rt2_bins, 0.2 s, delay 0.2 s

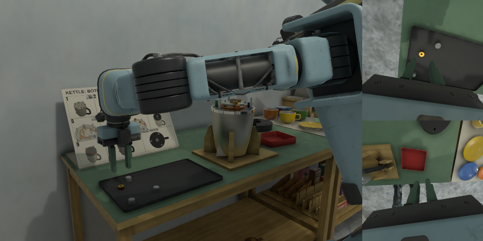R 393 -329 297, -1 0 -100, 1 -100 0, 16. L 511 458 77, -1 0 -100, -15 -99 0, 34. Base. Camera -159 874 395, 69 -68 -23, -70 -71 0

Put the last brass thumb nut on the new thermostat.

0 128 128 128 128 128 128 218 128 128 128 128 128 128 176 128 128 128
